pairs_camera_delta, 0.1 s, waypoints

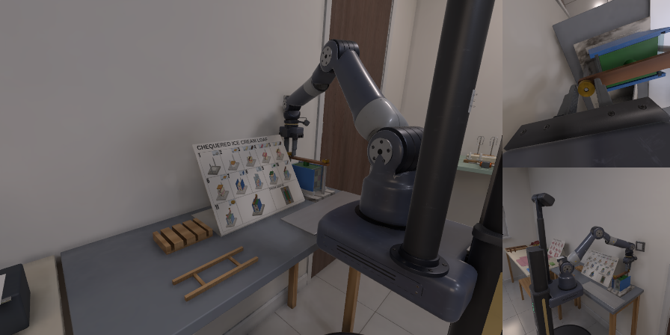R 185 -72 1124, 0 97 25, 65 19 -74, 33. Base. Camera 385, 0 -97 -25

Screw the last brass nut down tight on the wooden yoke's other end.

position x=-1 y=+1 z=+0 rotation rx=-0.1 ry=+5.8 rz=+1.5 grip=+3 | base forward=+0 left=+0 turn_left=+0.0
